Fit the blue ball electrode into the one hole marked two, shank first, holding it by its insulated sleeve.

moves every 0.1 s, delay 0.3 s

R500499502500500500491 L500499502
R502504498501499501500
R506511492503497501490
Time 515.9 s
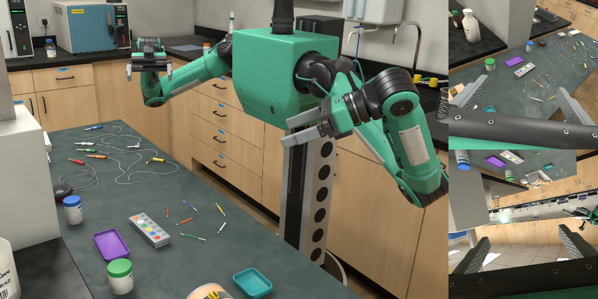C522 R440576568515526405599502516110e423622691 L528577453412543519521501598110e621622486

R510520483504495501500 L501499501
R514528476505493502491
R517533471506493502500
R518533470506493502490
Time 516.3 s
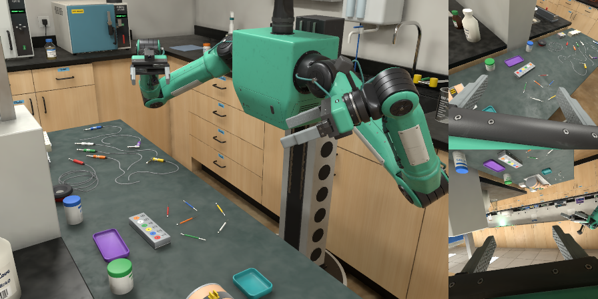C522 R443581564519530406598503520091e422623687 L528577453412543519521501598110e621622486

R518534470505493502500
R517532471505494502491
R518533470506494502500
R517532470506493503490
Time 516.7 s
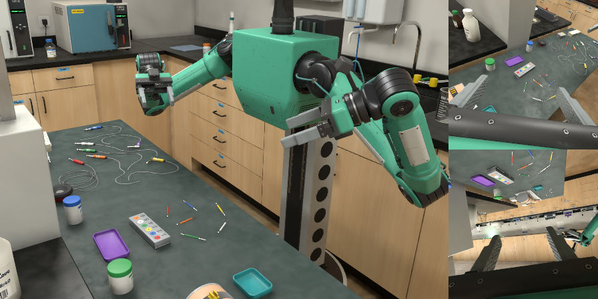C522 R450596550528538412595504531072e423628674 L528577453412543519521501598110e621622486

R517533471506493502500
R517533471505494502491
R517534472505494502500
R516535474506493502490
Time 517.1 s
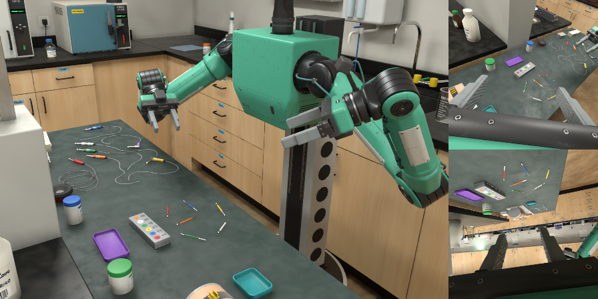C522 R458611536535547419591503541053e425631661 L528577453412543519521501598110e621622486

R515536475506493502500
R514538475505493502500
R513537478505494503500
R511534482506494503500
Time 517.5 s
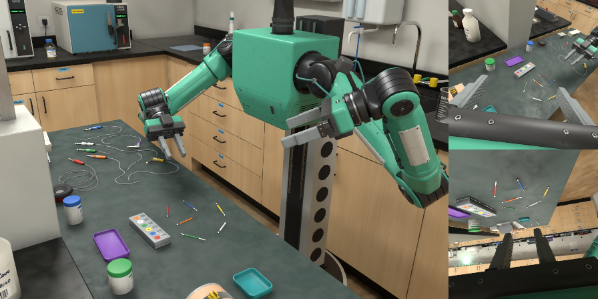C522 R465627524541555427586502551034e429634648 L528577453412543519521501598110e621622486

R509528487505494502500
R505520492504495502500
R503511497503497501500
R501503500
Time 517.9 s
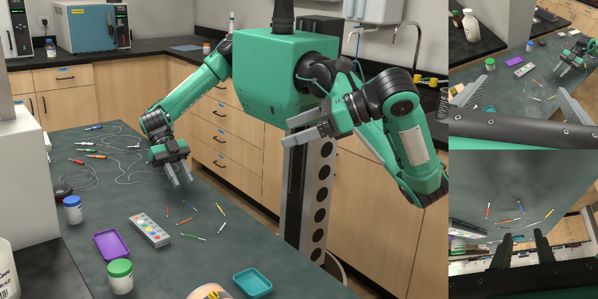C522 R470642515546562437581501559034e432635638 L528577453412543519521501598110e621622486

hold
hold
hold
hold
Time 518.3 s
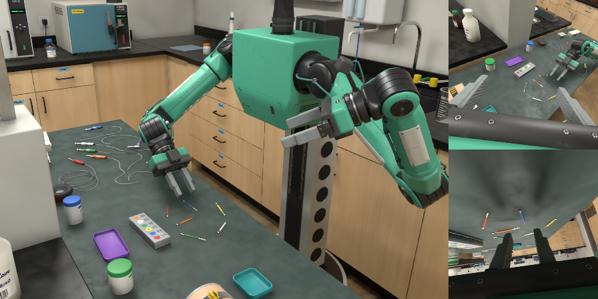C522 R471645514547564440579500561034e433635636 L528577453412543519521501598110e621622486

hold
R501498502
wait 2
R501500501500499500493
R503506499
R506513497500500500492
R506514497500500501500
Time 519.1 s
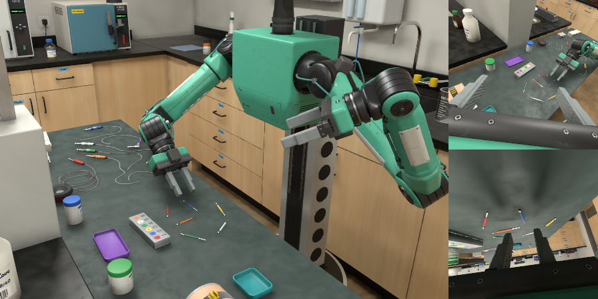C522 R471645514547564440579500561034e433634636 L528577453412543519521501598110e621622486

R504512498499499501495
R502508499
R501506501
R501503501
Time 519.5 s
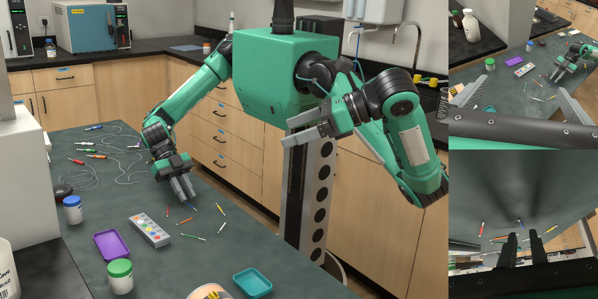C522 R473650512547565440578500562015e435637635 L528577453412543519521501598110e621622486

R501502501
R501502501501500500485
L500499501
hold
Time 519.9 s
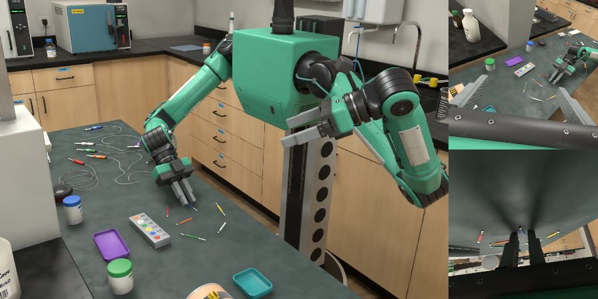C522 R473652512548564440578501563015e435637635 L528577453412543519521501598110e621622486

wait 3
R501498501
R501494501500500501500
R499489498499496504500
R498486495499492509500
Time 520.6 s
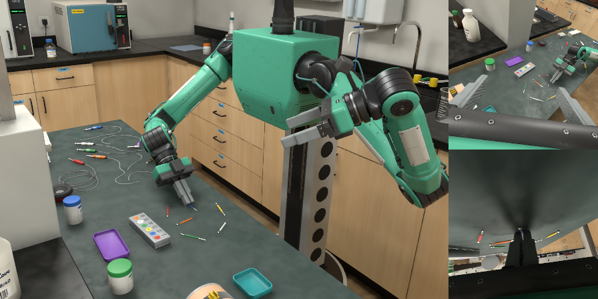C522 R473652512548564440578500563003e435637635 L528577453412543519521501598110e621622486

R497487493498489512500
R496489492498488514500
R496490492498488514500
R497490492498488514500
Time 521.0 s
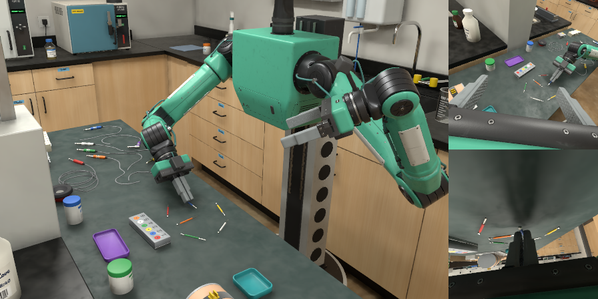C522 R473648510546568443572508569003e433631630 L528577453412543519521501598110e621622486

R496491491498487515500
R496491490498487515500
R495492490498488514500
R495493491498488514500
